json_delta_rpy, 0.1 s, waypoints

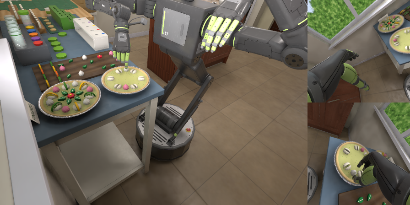R 369 -51 928, 0 1 -100, 64 77 1, 18, tips 15 23 125, 15 70 125, 7 43 74, -10 41 64, -21 39 59. L 297 308 1145, 0 0 -100, -100 0 0, 96, tips 15 12 123, 21 -106 124, 4 -106 125, -13 -107 122, -28 -104 102. Base. Camera 814 513 1339, -57 -47 -68, -69 72 8

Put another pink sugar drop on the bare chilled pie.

{"right": {"position": {"x": -15.2, "y": -40.8, "z": 23.2}, "rotation": {"roll": 0.2, "pitch": 0.3, "yaw": 19.0}, "grip": 0.20, "thumb": {"thumb_x": 0.0, "thumb_y": -1.0, "thumb_z": 0.0}, "index": {"index_x": 0.0, "index_y": 1.6, "index_z": 0.0}, "middle": {"middle_x": 0.0, "middle_y": 0.7, "middle_z": -0.2}, "ring": {"ring_x": 0.0, "ring_y": -1.0, "ring_z": 1.5}, "little": {"little_x": 0.5, "little_y": 0.0, "little_z": -0.1}}, "left": {"position": {"x": 0.1, "y": -0.1, "z": 0.0}}, "base": {"forward": 0.0, "left": 0.1, "turn_left": 0.0}}
